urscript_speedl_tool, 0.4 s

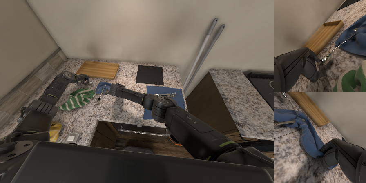R -141 611 419, 0 100 1, -2 -1 100, 0, tips 13 37 102, 17 49 105, 3 47 104, -10 45 102, -24 47 92. L -426 600 521, 2 100 7, -31 8 -95, 0, tips 15 -32 90, 16 -45 91, 6 -38 53, -8 -36 47, -18 -35 43. Base. Head 6 54. Camera 1540, 0 81 58, 100 0 0

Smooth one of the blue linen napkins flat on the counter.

speedl(in_tool([-0.024, -0.008, -0.004, 0.00, 0.00, 0.00]), a=5) # right
rq_move(255) # right
set_thumb([0.000, 0.000, 0.000]) # right
set_index([0.000, 0.000, 0.000]) # right
set_middle([0.000, 0.000, 0.000]) # right
set_ring([0.000, 0.000, 0.000]) # right
set_little([0.000, 0.000, 0.000]) # right
speedl(in_tool([0.000, 0.000, 0.000, 0.00, 0.00, 0.00]), a=5) # left
rq_move(255) # left
set_thumb([0.000, 0.000, 0.000]) # left
set_index([0.000, 0.000, 0.000]) # left
set_middle([0.000, 0.000, 0.000]) # left
set_ring([0.000, 0.000, 0.000]) # left
set_little([0.000, 0.000, 0.000]) # left
set_base([0.000, 0.000, 0.000])
set_head([0.00, 0.00])
